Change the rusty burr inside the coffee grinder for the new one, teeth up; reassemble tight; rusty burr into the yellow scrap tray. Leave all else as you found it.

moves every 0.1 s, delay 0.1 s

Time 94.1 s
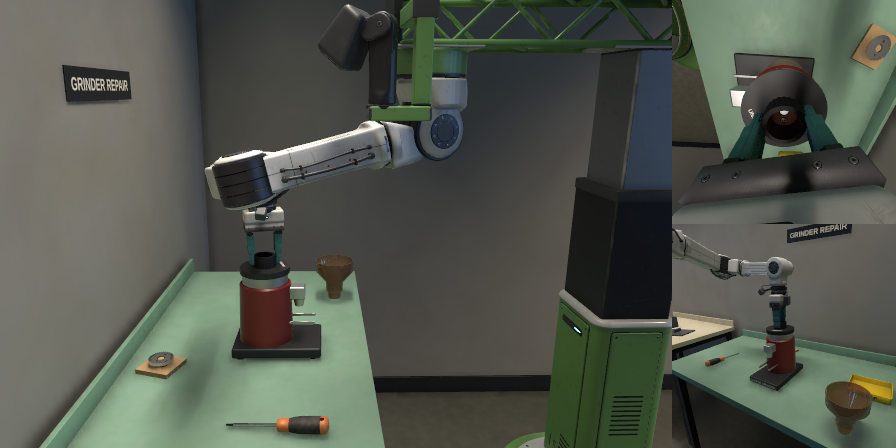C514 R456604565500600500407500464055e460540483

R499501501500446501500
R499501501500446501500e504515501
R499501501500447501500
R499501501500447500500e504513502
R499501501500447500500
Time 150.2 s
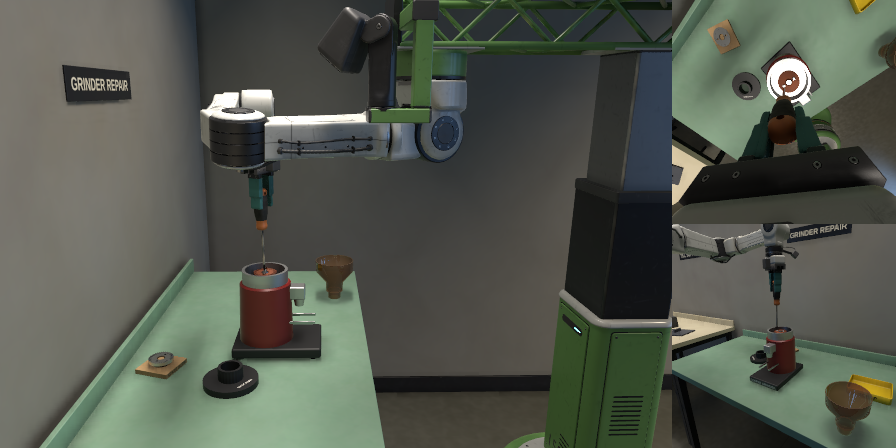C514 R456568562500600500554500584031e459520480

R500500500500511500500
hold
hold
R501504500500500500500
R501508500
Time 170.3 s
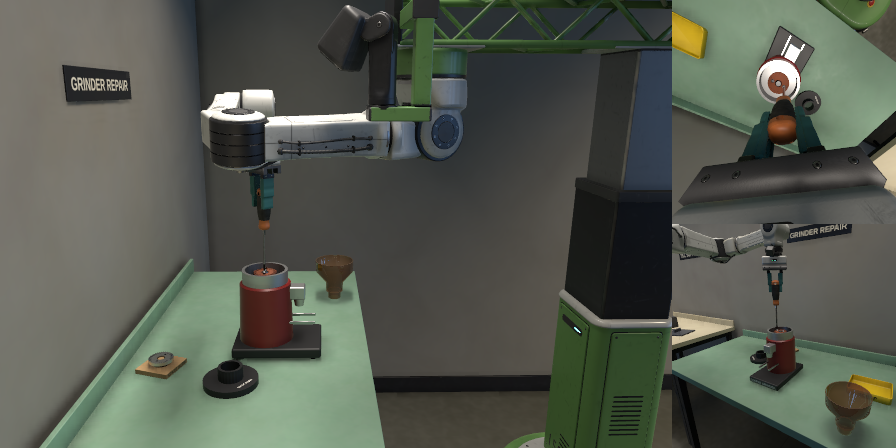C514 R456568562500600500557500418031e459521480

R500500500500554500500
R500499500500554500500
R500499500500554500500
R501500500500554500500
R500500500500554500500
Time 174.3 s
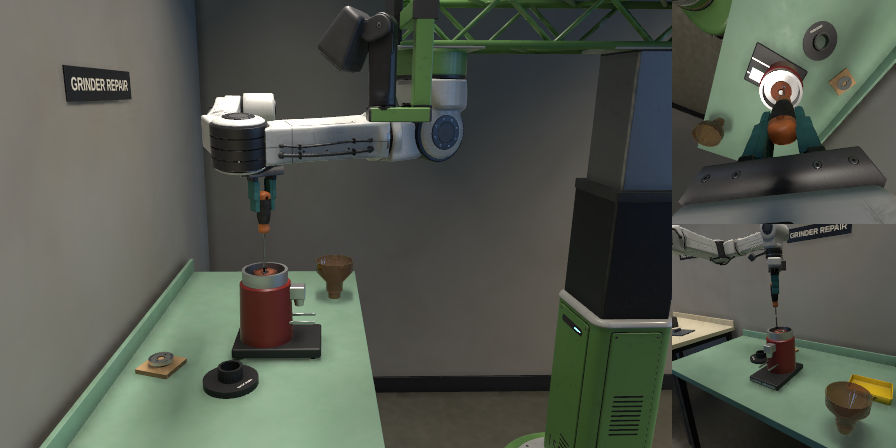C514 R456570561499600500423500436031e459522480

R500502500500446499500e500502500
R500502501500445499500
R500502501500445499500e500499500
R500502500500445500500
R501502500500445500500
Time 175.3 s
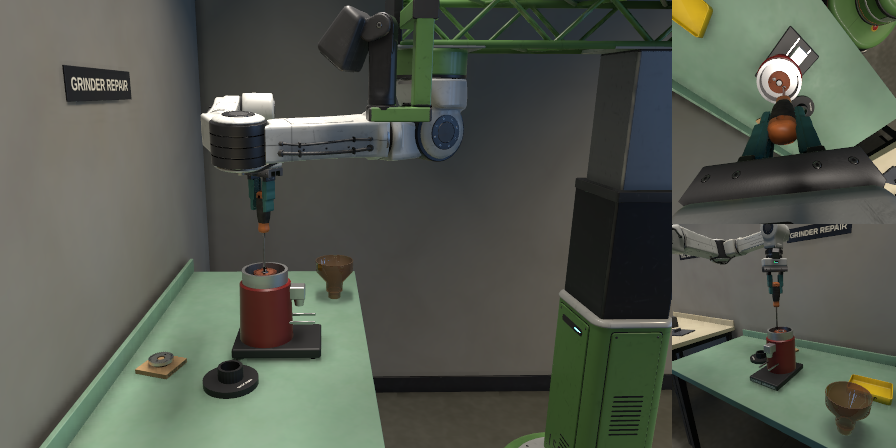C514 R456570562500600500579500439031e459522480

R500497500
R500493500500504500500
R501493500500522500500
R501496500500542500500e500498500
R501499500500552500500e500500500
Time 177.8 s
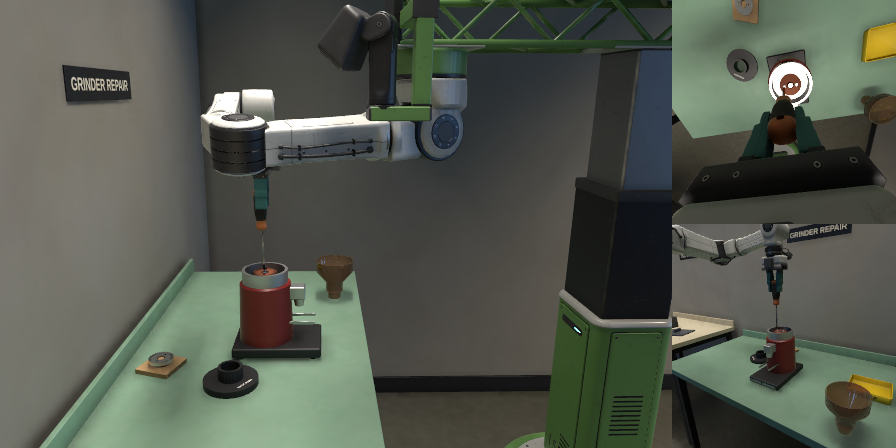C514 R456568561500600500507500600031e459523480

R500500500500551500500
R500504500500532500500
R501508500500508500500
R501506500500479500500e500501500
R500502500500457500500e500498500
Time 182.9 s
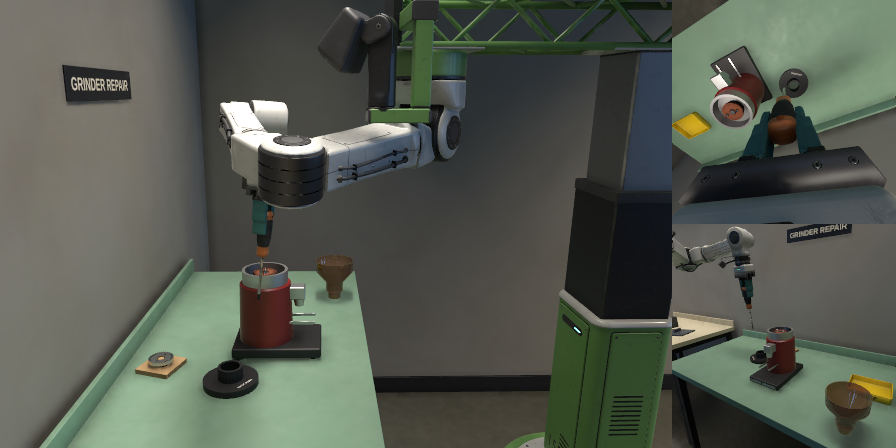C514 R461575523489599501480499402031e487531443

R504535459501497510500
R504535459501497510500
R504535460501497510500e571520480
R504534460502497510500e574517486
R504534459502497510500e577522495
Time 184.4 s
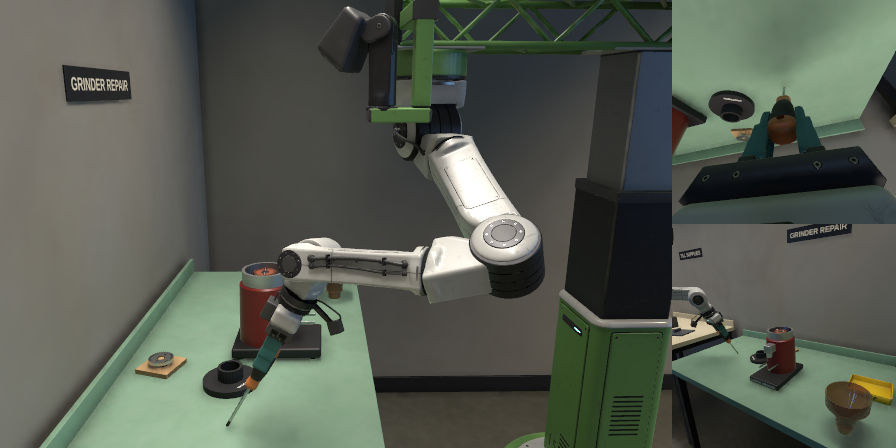C514 R465626478453588504491500400031e562558433

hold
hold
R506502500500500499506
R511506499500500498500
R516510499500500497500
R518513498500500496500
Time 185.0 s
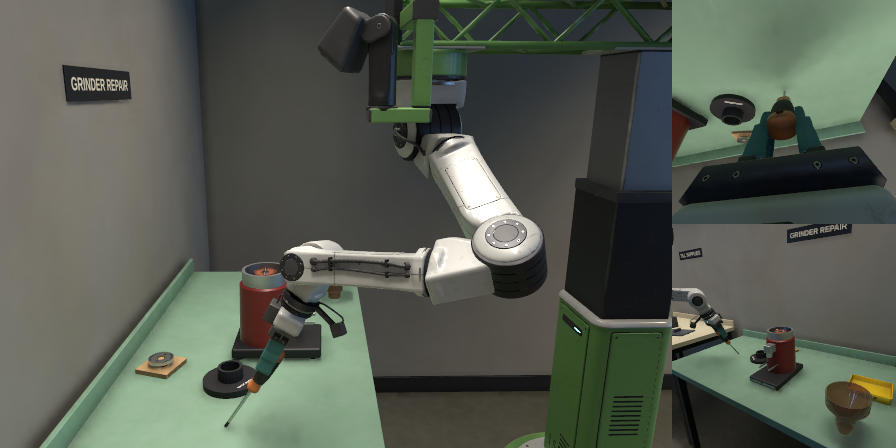C514 R467627478454589504491500400031e563558433

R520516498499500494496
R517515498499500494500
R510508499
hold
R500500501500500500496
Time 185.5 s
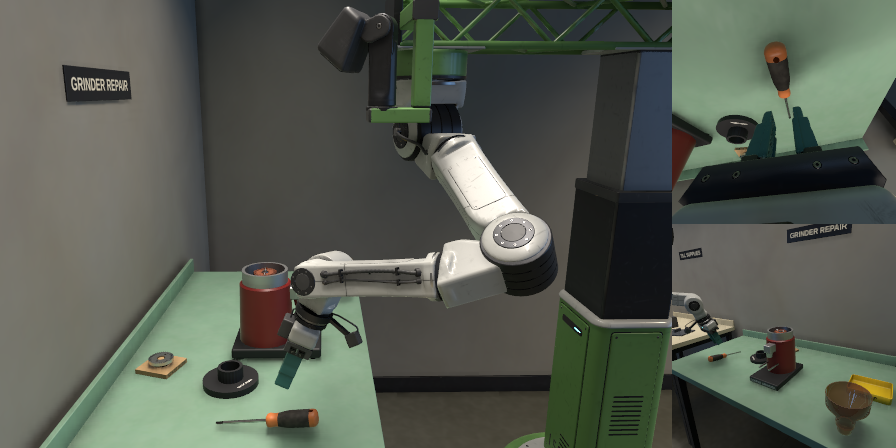C514 R476634477462592503491500400024e566557433

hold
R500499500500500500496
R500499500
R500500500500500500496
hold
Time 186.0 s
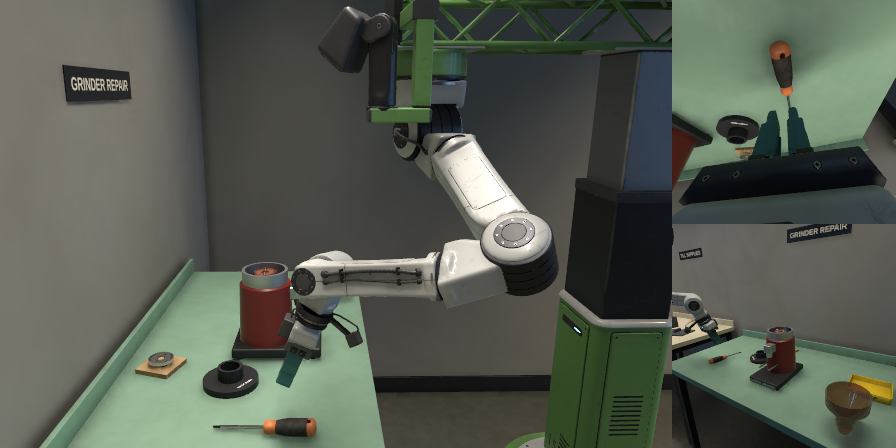C514 R476634477462592503491500400016e566557433

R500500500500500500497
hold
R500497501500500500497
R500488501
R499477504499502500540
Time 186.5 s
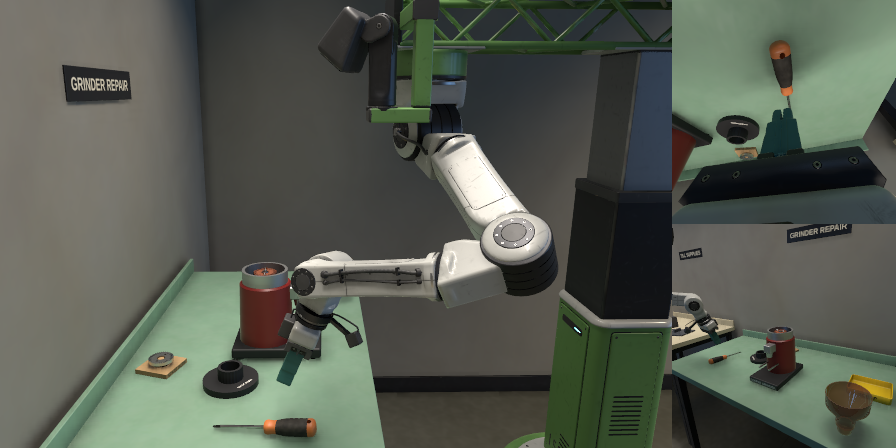C514 R476633477462592503491500400000e566557433

R497470513497509501540
R494468524494518501540
R492472532489531502540
R491477538485541503540
R490480541484546504540
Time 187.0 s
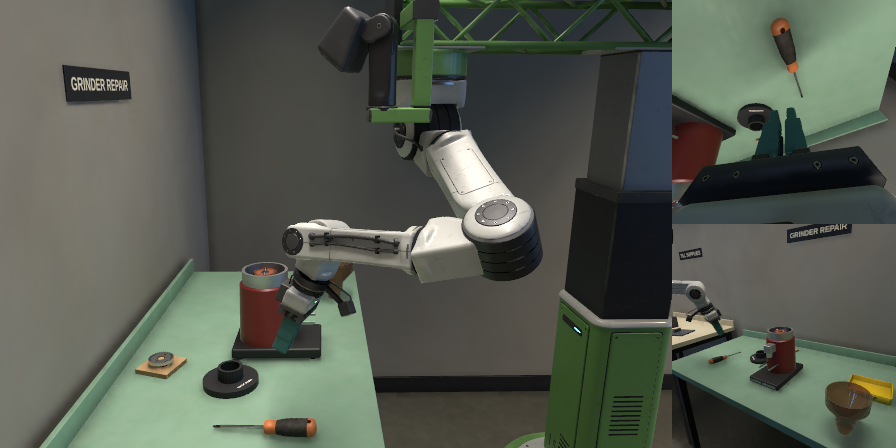C514 R473619486461592505465490407015e556549428

R489482542484547504540
R489482542483547505532
R490482542483546506500e436483510
R490482542483546507500e447497515
R490482542483546507500e446495520
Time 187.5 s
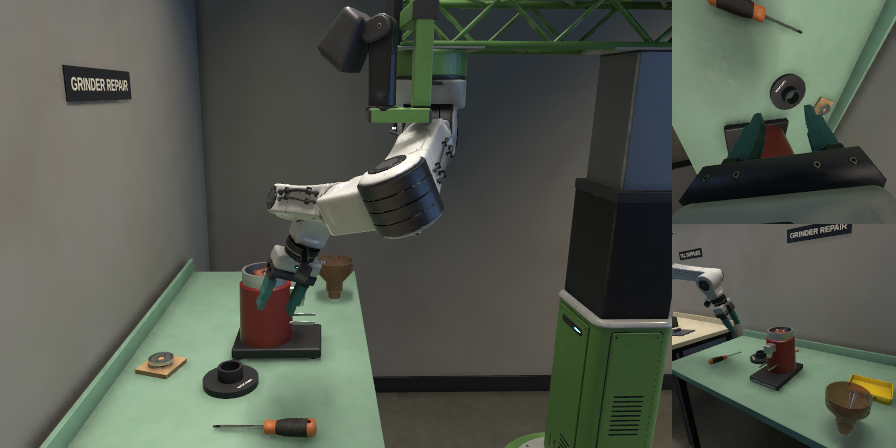C514 R468609508460591510411464473060e519535427

R490483543483546507500e445494524
R490484543483545508500e449498527
R490486543483545509500e450495532
R490489544482545509500e451496535
R489493544482545510500e452489540
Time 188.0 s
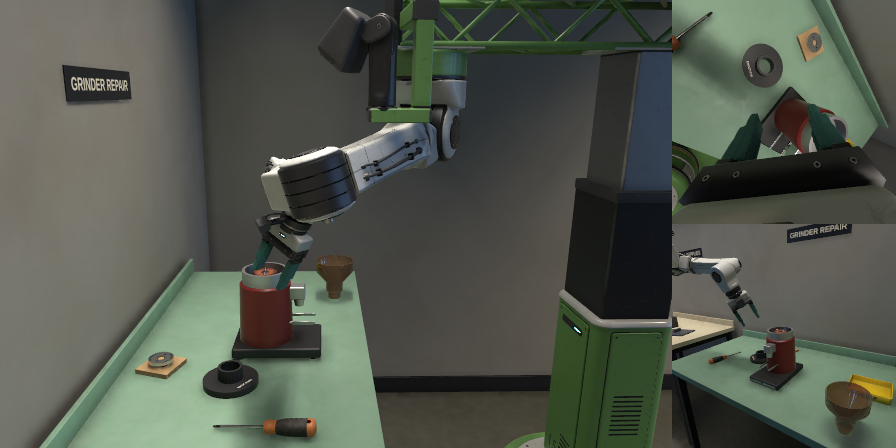C514 R463600531458589516431457559065e491532441

R489496545482545510500
R489498545482545511500
R490500543483543511500
R491502538484538510500
R493504533486533509500
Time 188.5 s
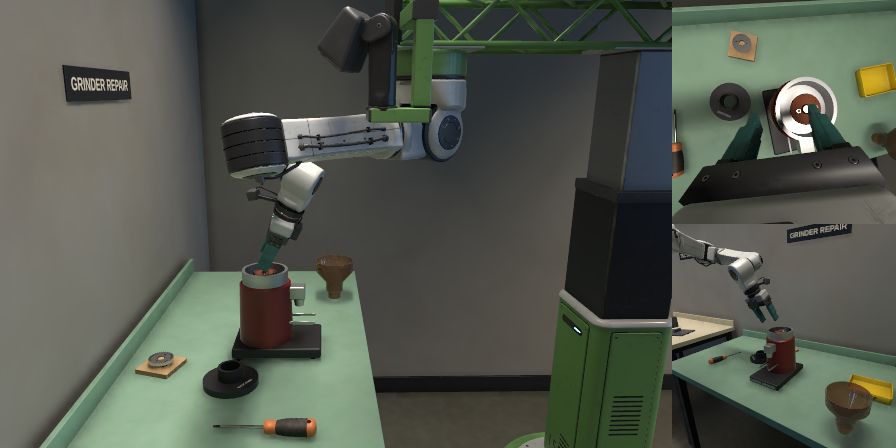C514 R457599555457588521508480598065e466520466

R495507524490526507500
R496508515493518505500
R498505507496509503500
R500501502499503501500
hold
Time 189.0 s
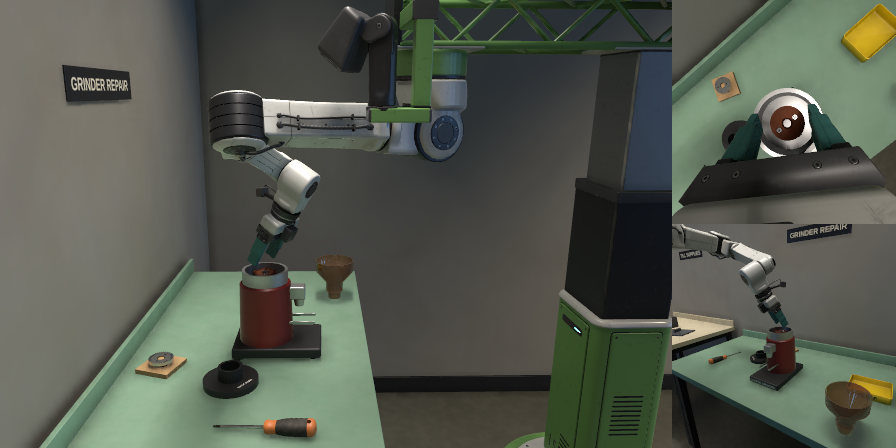C514 R454602567456587524549500587065e458514482

hold
R501506500
R501513500
R501515500
R500514500
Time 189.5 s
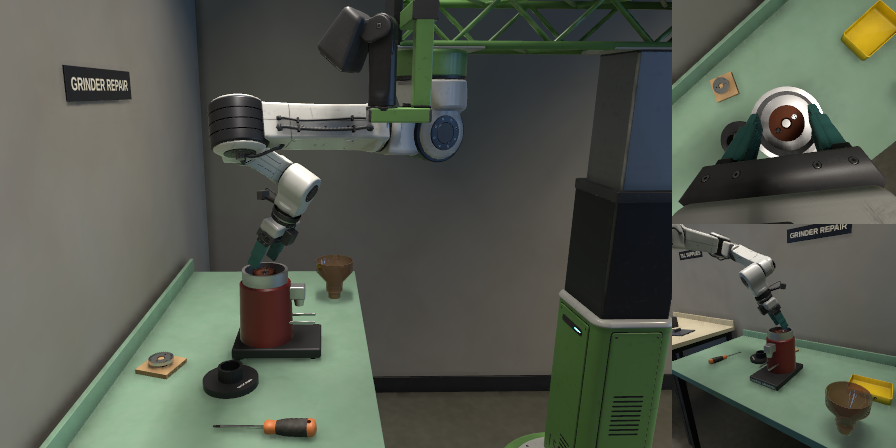C514 R454605567456587525549500587065e458516482

R501511500
R500508500
hold
hold
hold
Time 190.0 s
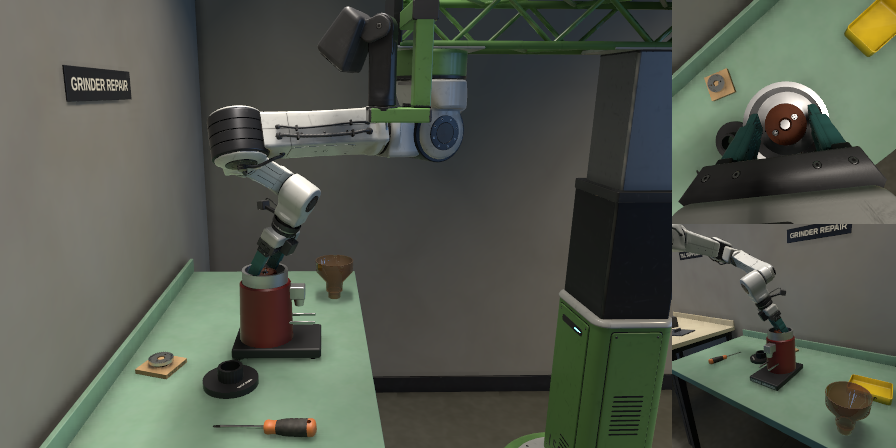C514 R454610567456587525549500587065e458520482

R501500500500500500460
R501500500500500500460
R500500500500500500460
R500499500500500500460
R500499500500500500490
R500499500500500500490
R500499500500500500490
hold
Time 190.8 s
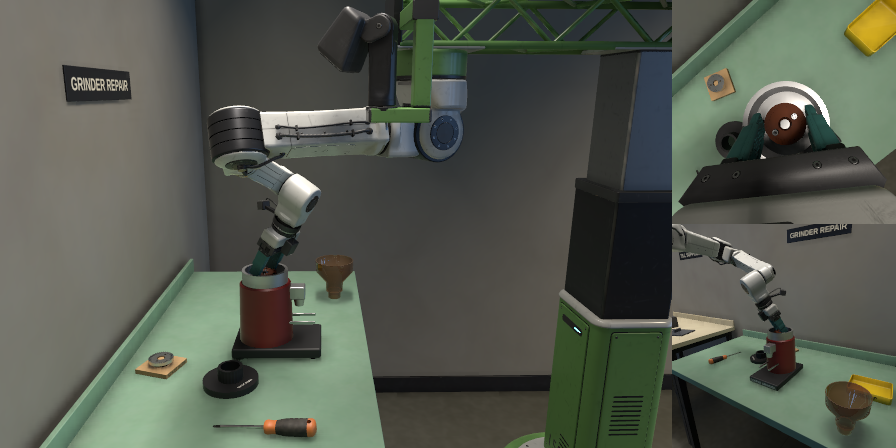C514 R454610567456587525549500587058e458520482

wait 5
R500498500
R500496500
R500495500
R500495500
hold
hold
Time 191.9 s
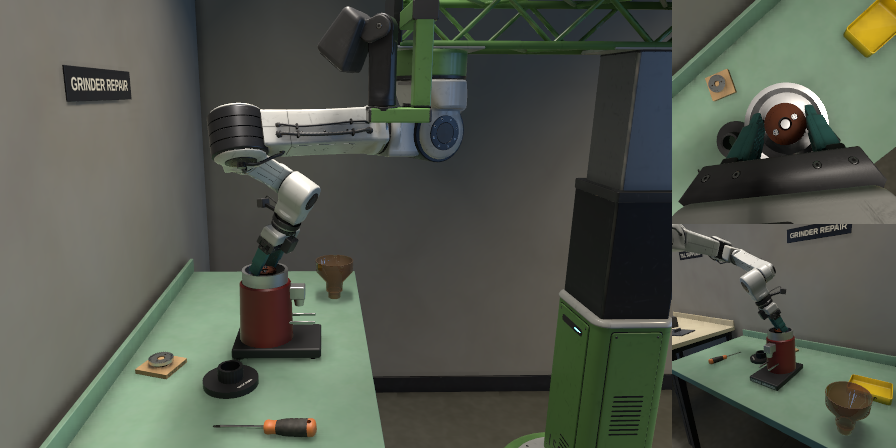C514 R454608567457587525549500587058e458519482

hold
R501492501
R502484504
R505482516500502500500
R508485529500503500500
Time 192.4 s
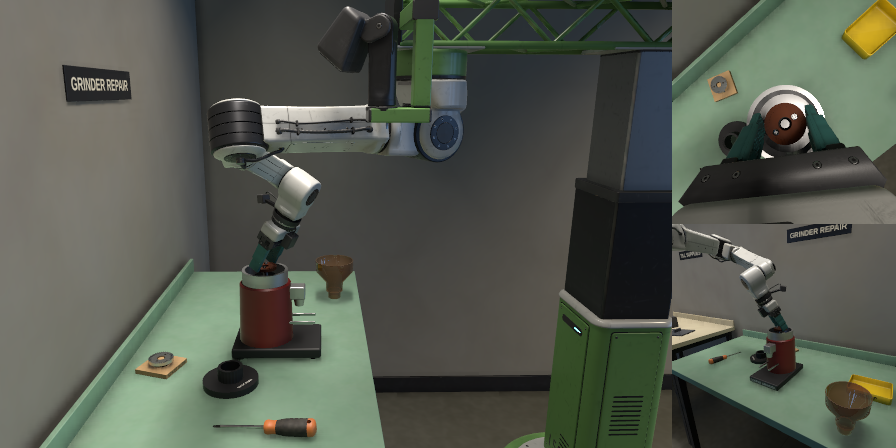C514 R454605567456587525549500587058e458517482

R511490542499505500500
R514498549499507500500
R515509552500508500500
R515519549501508499500
R512531539500508499500
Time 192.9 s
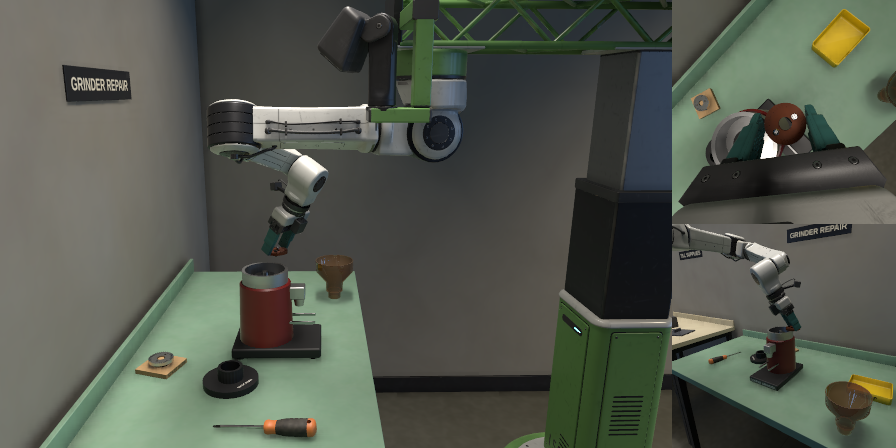C514 R460602587459587527556501583058e452519504

R509542530500508500500
R507549523501508500500
R506551519501508500500
R505552517500508500500
R505551517500508501500
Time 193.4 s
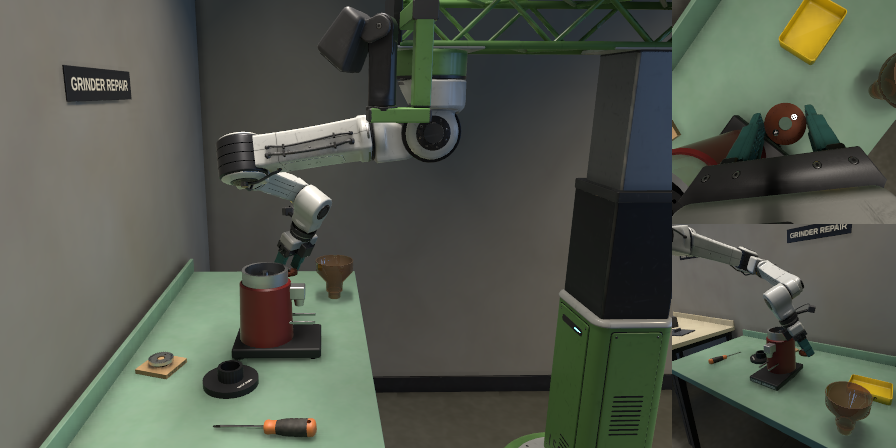C514 R465625606465587534569500572058e453536520

R505547515501507501500
R505541513501506500500
R504535511500505500500
R503528510500504500500
R503521507501503500500
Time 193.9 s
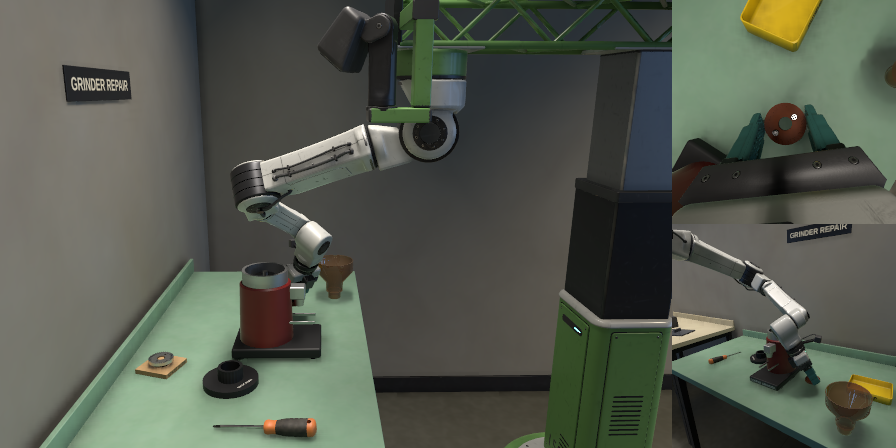C514 R467649614468587538577500563058e458551529

R501515505501503500500
R501509503
R501505501
R500503499
R500503499
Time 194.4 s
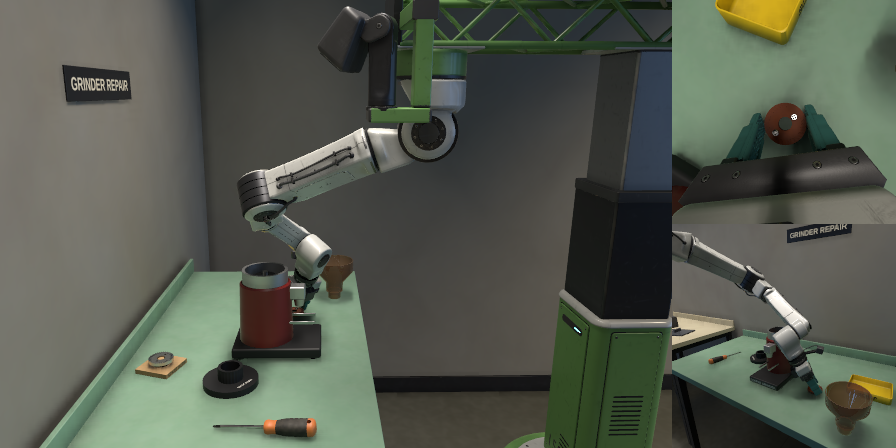C514 R468657617470587540580500560058e460556532

R500504499
R500504500500500500511
R500502500
hold
hold
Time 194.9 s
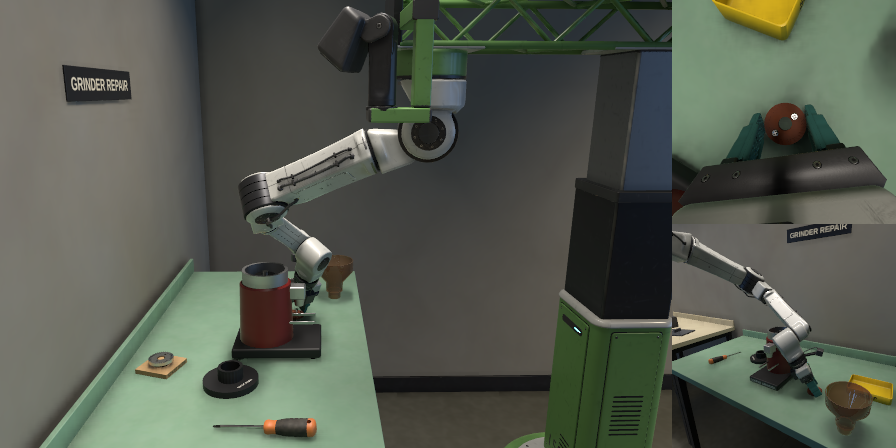C514 R468659616470587540580500560058e461557532

hold
hold
hold
hold
R500488500
R500476500500499500500
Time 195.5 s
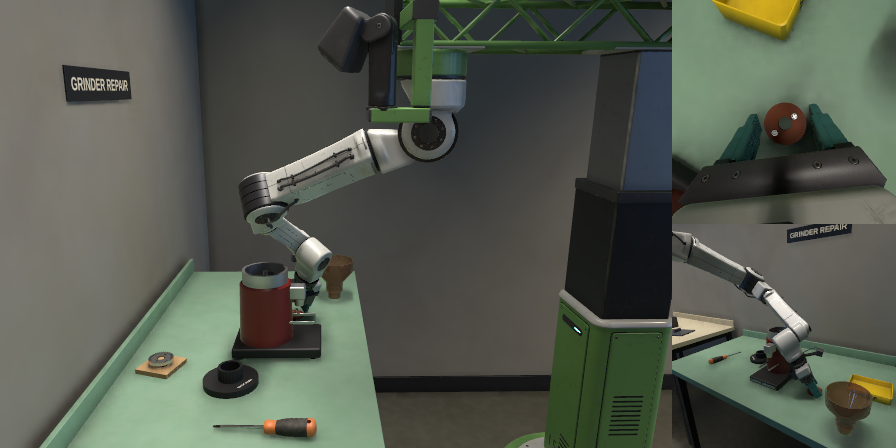C514 R468659616470587540580500560068e461557532

R498466498501495498503
R497461497504488495500
R495458495508475489500
R494459494512463484500
R493460493514457481500e503513466
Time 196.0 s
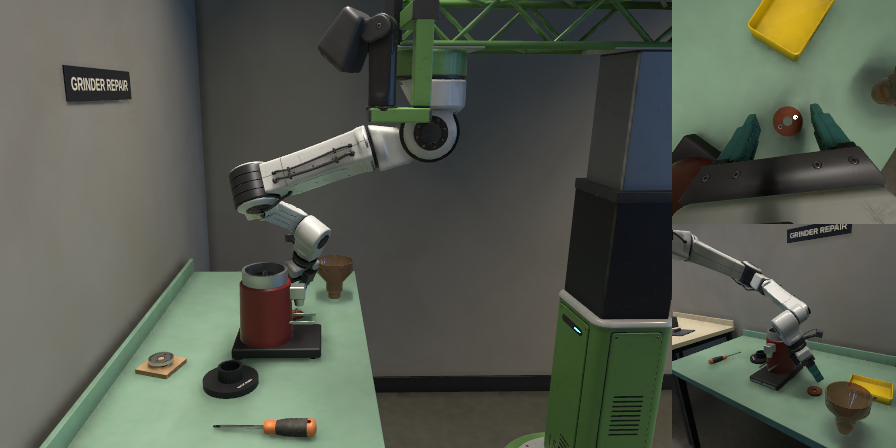C514 R467643615469586540571493570072e457550524

R493460493515456481500e505515468
R493460492515456482500
R493460492515456482500
R492460492516456482500
R490462490516456482500
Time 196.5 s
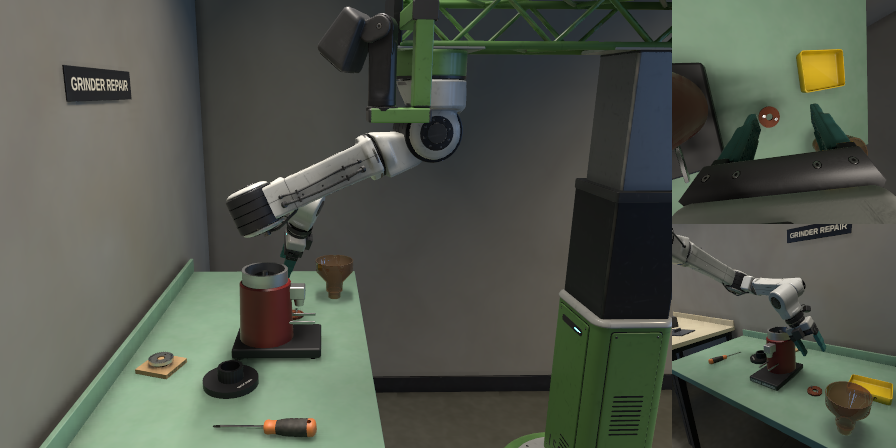C514 R463622611468587538494458591072e461559509

R485467485515457482500
R481472480515457482500
R476480475516456482500e518522480
R473489472516456482500e521524480
R472496471516457483500e524526482
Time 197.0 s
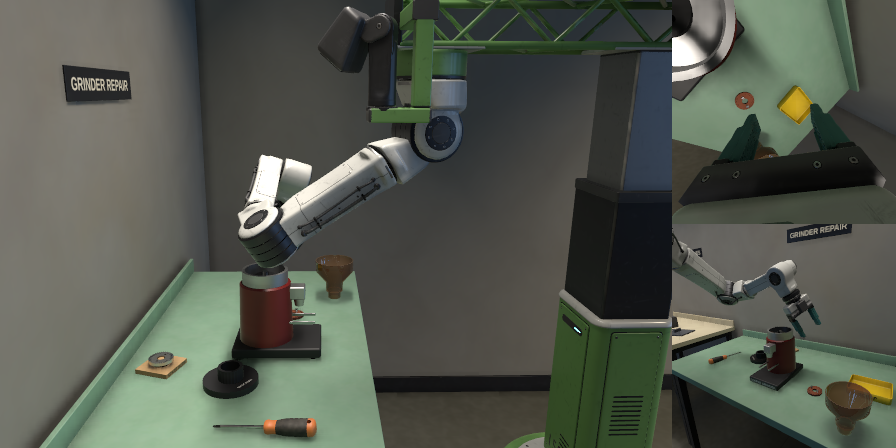C514 R456604603467587537421453539072e469571499

R472499470515457483500
R471500470516456483500
R471500470516456483500
R472500470516457483500
R472500470516457483500
